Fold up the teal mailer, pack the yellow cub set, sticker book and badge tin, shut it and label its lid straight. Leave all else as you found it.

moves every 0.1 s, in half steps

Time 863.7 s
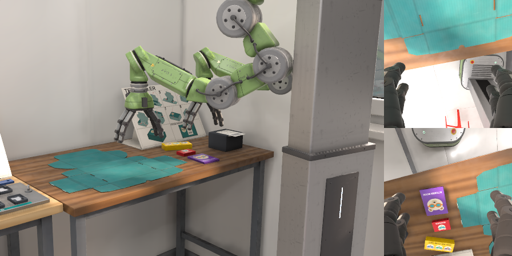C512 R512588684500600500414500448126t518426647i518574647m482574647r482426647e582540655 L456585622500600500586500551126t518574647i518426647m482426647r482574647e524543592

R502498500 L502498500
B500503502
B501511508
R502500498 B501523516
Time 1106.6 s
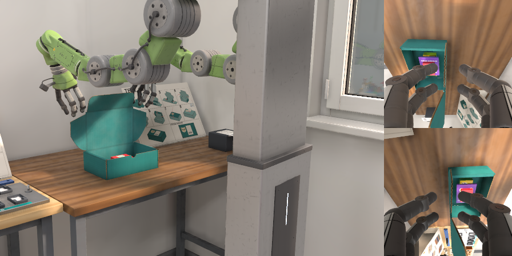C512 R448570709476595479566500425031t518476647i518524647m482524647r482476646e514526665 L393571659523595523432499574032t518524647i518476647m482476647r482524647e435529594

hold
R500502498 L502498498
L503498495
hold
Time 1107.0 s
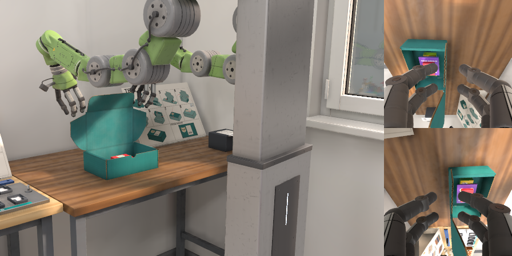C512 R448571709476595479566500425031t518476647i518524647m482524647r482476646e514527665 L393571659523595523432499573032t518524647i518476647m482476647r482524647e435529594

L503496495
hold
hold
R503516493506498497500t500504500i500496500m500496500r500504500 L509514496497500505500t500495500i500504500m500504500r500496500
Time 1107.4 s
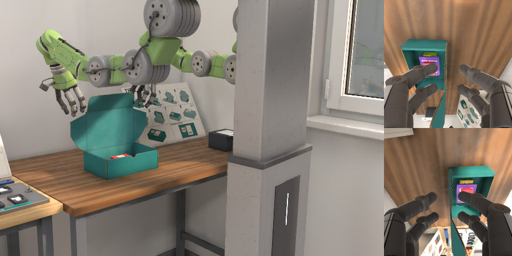C512 R448571709476595480566501425031t518476647i518524647m482524647r482476646e514527665 L393571658522595523432498573032t518524647i518476647m482476647r482524647e435529594

R502532487511498494500t500505500i500495500m500495500r500505500 L517532495494500511500t500494500i500505500m500505500r500495500
R502540487t500505500i500495500m500495500 L516540497i500505500m500505500r500495500
R501536494t500505500i500495500m500495500r500505500 L508536499t500494500i500505500m500505500r500495500
R500532498t500505500i500495500m500495500r500505500 L504532499t500494500i500505500m500505500r500495500
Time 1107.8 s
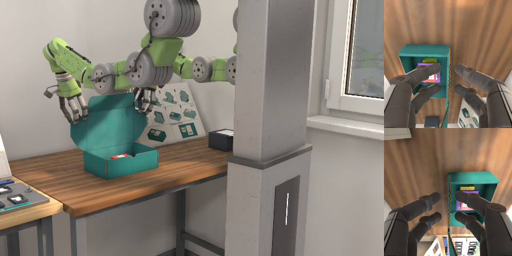C512 R448578707479596484567502426021t518482647i518519647m482519647r482481646e515532662 L395578658518596520432497573020t518518647i518481647m482481647r482519647e439534594

R500526498t500505500i500495500m500495500r500505500 L502526500t500494500i500505500m500505500r500495500
R500516498t500505500i500495500m500495500r500505500 L502516500t500494500i500505500m500505500r500495500
R502508498t500505500i500495500m500495500r500505500 L502508500t500494500i500505500m500505500r500495500
R502504498t500505500i500495500m500495500r500505500 Lt500494500i500505500m500505500r500495500
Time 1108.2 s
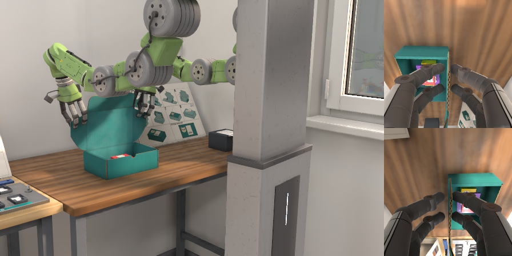C512 R448583707479596484567502426008t518489647i518513647m482512647r482488647e515534662 L395582659518596520432497573006t518509647i518488647m482487647r482512647e439536593

R503502495500502500500t500505500i500495500m500495500r500505500 L504500497500496500500t500494500i500505500m500505500r500495500
R506500491500520502500t500505500i500500499m500495500r500505500 L509502492500478500500t500499500i500506500m500505500r500495500
R510500486500540502500t500505500i500502500m500494500r500505500 L514500487502460500500i500503500m500505500r500495500
R513498481500550502500t500499500m500498500r500505500 L518500485502450500500t500497499i500502499m500502499r500498499
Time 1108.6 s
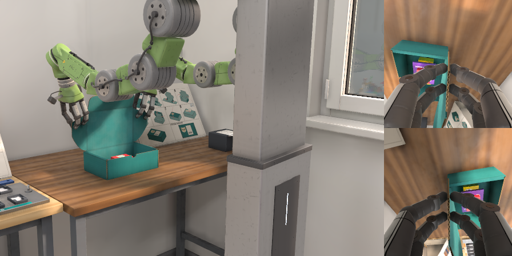C512 R449583706475596488551503414002t518493647i518511646m482509648r482492647e517536659 L396583657514596524419497559001t518509648i518492647m482491647r482508647e442539591

R513498479500550502500t500503498i500493498m500493497r500505498 L520500486502448500500t500491497i500505497m500506497r500494497
R509500480501550504500t500508496i500486495m500487493r500509495 L520500488502448500500t500487494i500512494m500512494r500490494
R506502479501552504500t500513494i500483493m500483491r500512493 L521502490504450499500t500486493i500514493m500516492r500487493
R504502479501552504500i500488495 L521502492506450501500r500489495
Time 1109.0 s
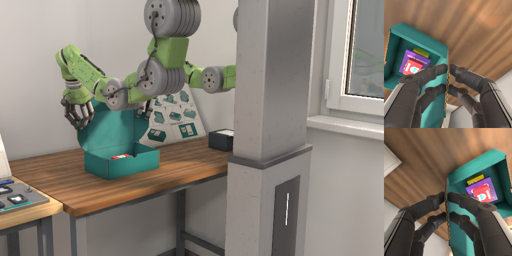C512 R451583702471596499516504401000t518492647i518506645m482508647r482494646e523540651 L400583655504596529403496526000t518506647i518493646m482491646r482505645e449545586

R504500477501550504500 L523502494506450501500t500488494
R504500475501550506500t500511495i500490496m500485493 L523502494506448501500e535528482
R502502475501552508500 L524502496506448499500e535526482
R500502476501552508500 L524502498508448499500e535522482
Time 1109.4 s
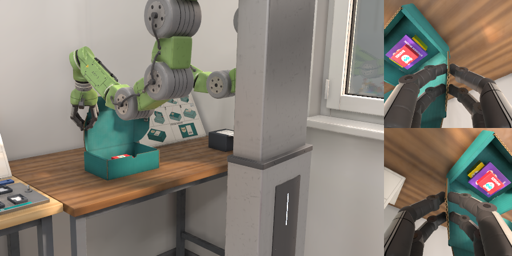C512 R451584698469594512479505402000t518492647i518506645m482507646r482493646e528543644 L404583654491594532401495488000t518506647i518493646m482491646r482505645e457551581

R498504476502550510500 L524504498508450501500e535518482
R498504476502550510500 L524504500510450500500e535518482
R498504476502550510500 L525504502510450500500e534518484
R496504476502550512500 L523504502512450500500e532516486
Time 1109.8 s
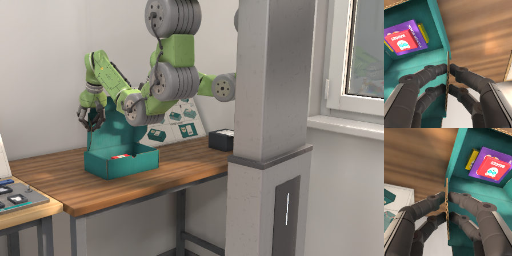C512 R451584694470592525445504417000t518492647i518506645m482507646r482493646e532545637 L408584654479592533412496453000t518506647i518493646m482491646r482505645e465555577

R494506477502550514500 L521504504512450500500e528514485
R494506477500550514500 L521506504514450500500e526512485
R496508476503546516500e505500491 L523508502517454503500e529518481
R507520472517530525500 L528520489527470514500
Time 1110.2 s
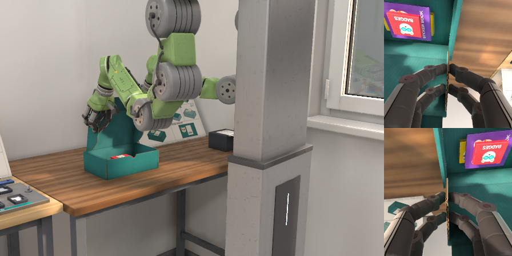C512 R450586690471588537420498441000t518492646i518506645m482507646r482492646e535546633 L412585655465588534433502426000t518506647i518493646m482492646r482506646e471558573

R522534466532512533500 L532534474535488526500
R534542461539502538500 L532542464539498536500
R532546466541498537500 L531546466542502539500
R528550473543498535500 L523548471542502539500
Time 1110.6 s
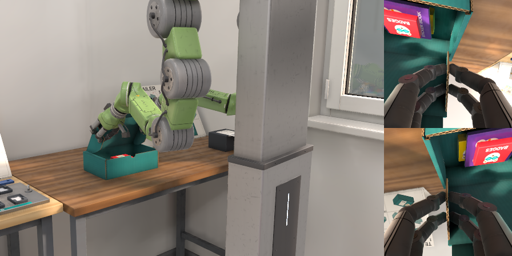C512 R456593683452564559419493442000t518492646i518506645m482507646r482493646e556554623 L418593648446564554434507425000t518506647i518492646m482491646r482505645e486567551

R520550476540498533500 L520548476537500536500
R511536484524498522500 L514532485524502522500
R505516493510498510500
hold
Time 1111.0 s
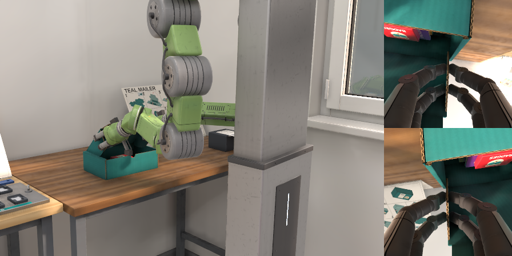C512 R458598681443548567421491440000t518493646i518506645m482507646r482493646e567558621 L420598646439548563432509427000t518506647i518492646m482491646r482506645e492568538

R500504500 L502500500500500502500
hold
hold
R500502500502500500500t500508496i500491496m500490495r500510496
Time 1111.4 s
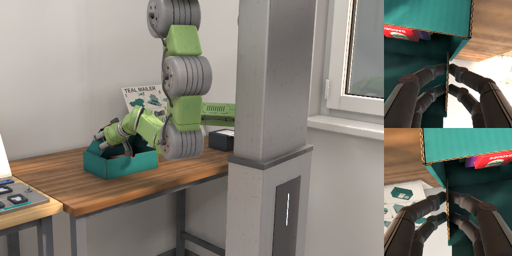C512 R458598681443547567421491440000t518493646i518506645m482507646r482493646e567558620 L420598646438548563432509427000t518506647i518492646m482492646r482506646e492569537

R502502498504500497500t500503499i500497499m500496499r500503499
R504500497504498497500t500499500i500501500m500501500r500499500
R506500497504496497500t500499500
R510496490504496497500t500498500i500502500m500502500r500499500
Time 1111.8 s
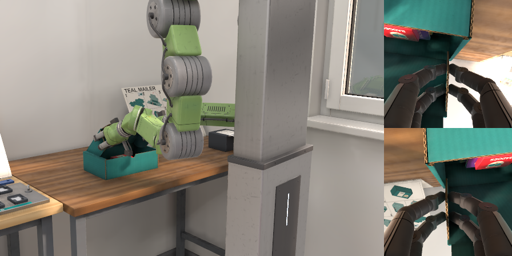C512 R458598681443547568422494438001t518490647i518508646m482508647r482490647e568558620 L420598646438548563432509427000t518506647i518492646m482492646r482506646e492569537

R518488478503496495500i500503500m500503500r500498500
R535472455508490488500t500495499i500506500m500507500r500495499
R550458436513484481500t500490499i500511501m500511500r500489499
R548460437519476470500t500490499r500489499
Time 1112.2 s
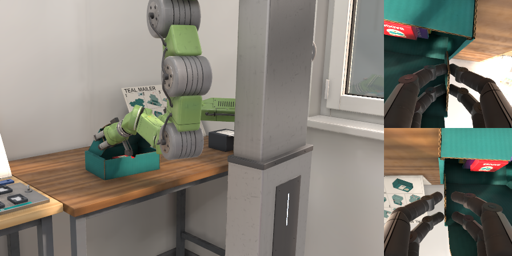C512 R466592670442548566427506432016t518482646i518515646m482516647r482483646e577554621 L420598646439548563432509427000t518506647i518493646m482491646r482506646e492568537

R535468447524472461500t500494500r500492500 L500500500
R524474453526470455500t500499500r500498500
R519474456526468455500 Lt500488494i500513495m500514494r500488494
R507476460527468457500t500501500i500501500
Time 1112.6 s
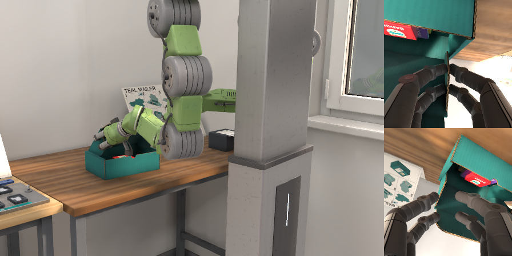C512 R471586661444554562451539422024t518479646i518519647m482520647r482479646e583549626 L420598646439548563432509427000t518506647i518492646m482491646r482506645e492569538

R498476464529468456500t500501500r500501501
R483476471533468460500
R471476477534468461500
R466478478534468463500r500501500
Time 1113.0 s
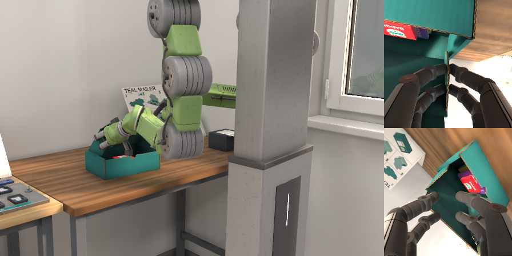C512 R468582655445555563481564426024t518480646i518520647m482520647r482479647e578548629 L420598646439548563432509427000t518506647i518492646m482491646r482506645e492569538

R464478478534466463500
R462478478534466463500
R462478480534468463500
R461482487532468466500
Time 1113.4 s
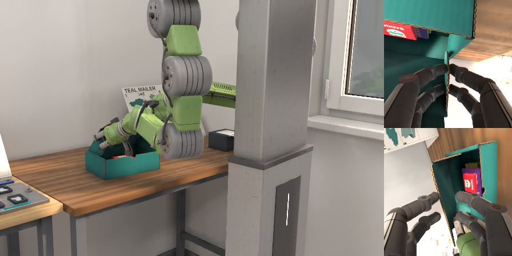C512 R459577650445554563521583448024t518480646i518520647m482520647r482480647e570549629 L420598646439548563432509427000t518506647i518492646m482491646r482505645e492569537

R462488493529472468500
R475492498519482480500
R492498499
R500500500 L500500500
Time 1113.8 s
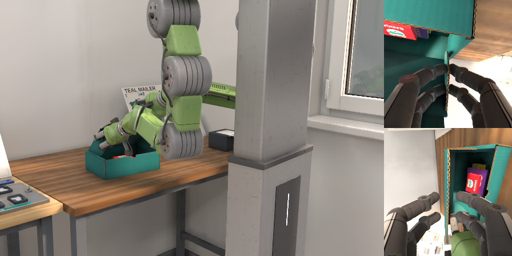C512 R455576650444554563536584460024t518480646i518520647m482520647r482480647e565549628 L420598646439548563432509427000t518506647i518492646m482491646r482505645e492568537

hold
R500500502t500502500i500497500m500497500r500503500 Lt500491496i500510496m500511495r500492496
R497506507498508500500t500505500i500495500m500494500r500506500 Lt500497499i500504499m500504499r500497499
R492510514498516498500i500495500e470520493 L500500500500502500500t500501500i500499500m500499500r500501500e500498500
